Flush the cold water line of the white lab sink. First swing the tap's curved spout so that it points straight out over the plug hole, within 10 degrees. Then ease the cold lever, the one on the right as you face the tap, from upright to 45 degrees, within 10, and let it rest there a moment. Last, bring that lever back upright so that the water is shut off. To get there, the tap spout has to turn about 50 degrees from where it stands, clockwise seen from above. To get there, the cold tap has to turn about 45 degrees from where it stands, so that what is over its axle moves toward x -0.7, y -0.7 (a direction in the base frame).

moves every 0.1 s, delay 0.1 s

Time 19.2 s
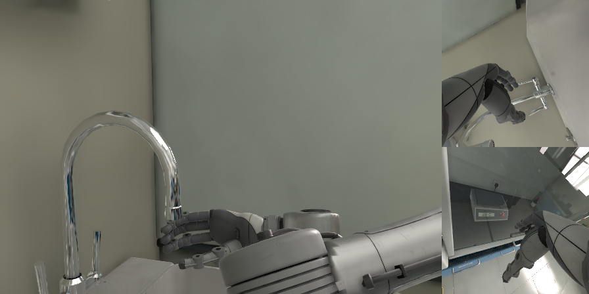C508 R668497522500600500455500589104t509490633i525612635m507613635r489613631e759482507 L485569425412517457546513412061t512488634i525410635m506410635r488410631e518545343

done
